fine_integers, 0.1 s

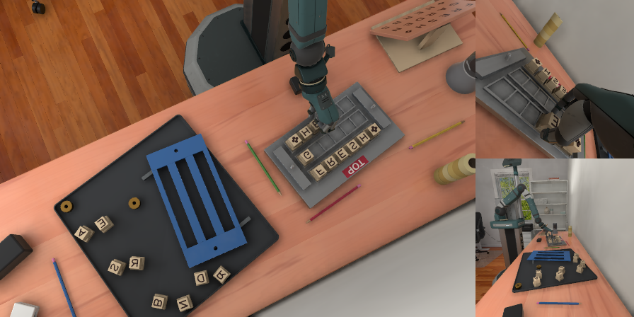R 66 535 803, 11 4 -99, -12 99 2, 20, tips 15 22 125, 15 71 125, 6 44 71. Base. Camera 413 768 1849, -10 -22 -97, -90 44 0
6613,53457,80334,-1745,30244,465,2025,1461,2206,12487,1519,7072,12526,628,4391,7104,0,0,0

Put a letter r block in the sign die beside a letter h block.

6614,53480,82314,-1728,30229,466,2043,1467,2230,12489,1516,6981,12517,627,4393,7265,9,0,-3
